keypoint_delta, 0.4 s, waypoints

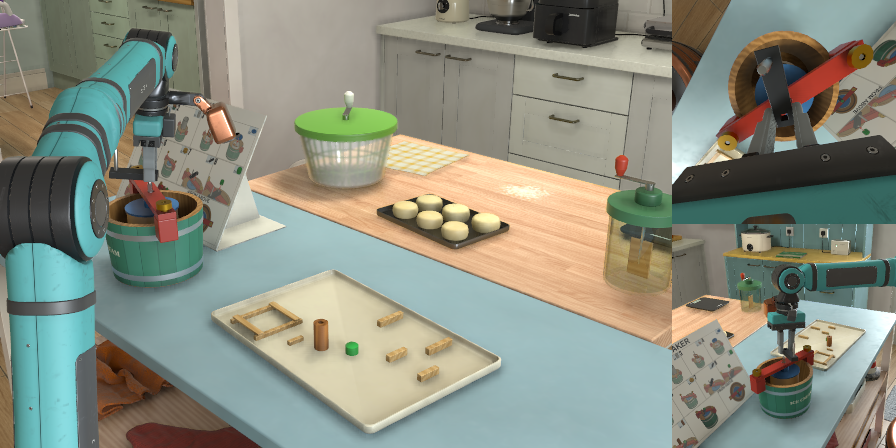R -352 487 1449, -12 99 10, -9 -11 99, 22. Camera 691, 0 38 92, 100 1 0

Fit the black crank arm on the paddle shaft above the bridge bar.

R497511507495498521498503477
